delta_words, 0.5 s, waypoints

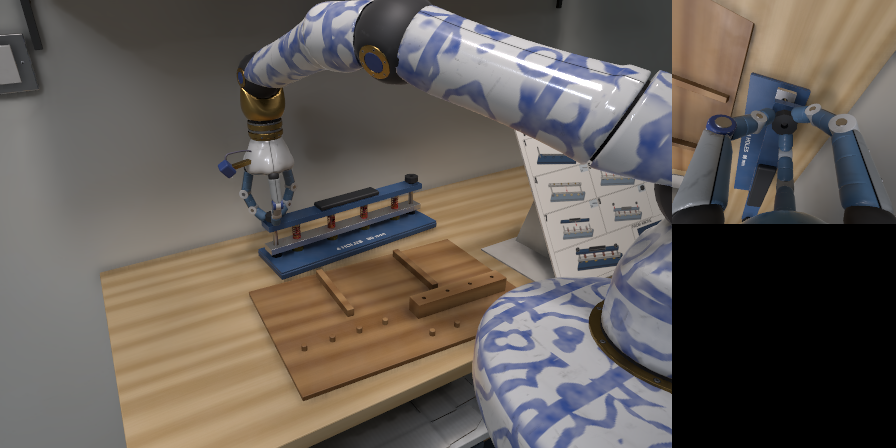R -130 382 819, -1 100 0, -31 0 95, 22, tips 0 -20 145, 18 8 145, -14 11 144. Base. Camera 488, -2 44 90, 100 4 0

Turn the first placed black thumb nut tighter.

R up 2 near 1 cw 27 close 16t500521489i472490483m520481484 B500500500
